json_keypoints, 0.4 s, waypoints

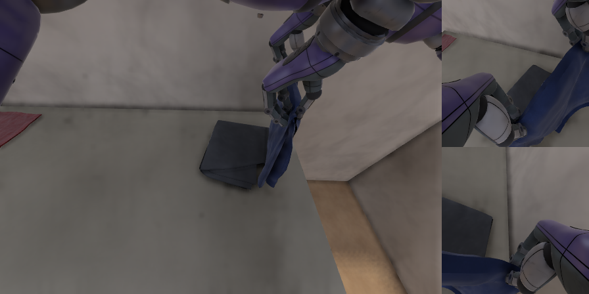R 602 -183 1074, 2 -35 -94, 62 74 -26, 1, tips 14 32 123, 21 48 125, 5 49 127, -12 47 122. L 411 -137 1074, -2 -31 -95, -57 -78 27, 2, tips 17 -32 124, 21 -50 125, 4 -48 125, -13 -47 121. Base. Head 0 52. Camera 175 0 1263, 62 0 -78, 0 -100 0
{"right": {"points": [599.7, -140.4, 1186.2, 595.7, -190.4, 1076.7, 608.7, -174.9, 1071.2], "thumb": [14.5, 32.4, 123.2], "index": [21.3, 48.0, 124.9], "middle": [4.5, 48.7, 126.6], "ring": [-12.4, 47.0, 121.9]}, "left": {"points": [413.5, -99.9, 1187.6, 404.8, -145.6, 1076.5, 417.1, -128.8, 1070.7], "thumb": [16.9, -32.0, 123.8], "index": [21.1, -49.7, 125.5], "middle": [4.4, -47.6, 125.5], "ring": [-12.8, -47.4, 121.2]}, "base": [0.0, 0.0, 0.000], "head": [0.001, 0.901]}

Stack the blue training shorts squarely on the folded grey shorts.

{"right": {"points": [604.6, -159.0, 1163.5, 601.1, -211.8, 1055.3, 613.5, -197.1, 1049.6], "thumb": [20.1, 70.8, 104.1], "index": [18.2, 24.2, 111.8], "middle": [5.0, 34.5, 118.1], "ring": [-12.1, 47.0, 121.2]}, "left": {"points": [419.3, -118.1, 1165.1, 411.0, -166.7, 1055.3, 422.6, -151.0, 1049.3], "thumb": [20.5, -72.1, 102.9], "index": [18.1, -23.9, 111.9], "middle": [5.2, -35.2, 118.0], "ring": [-12.8, -47.7, 121.2]}, "base": [-0.1, 0.0, 0.000]}
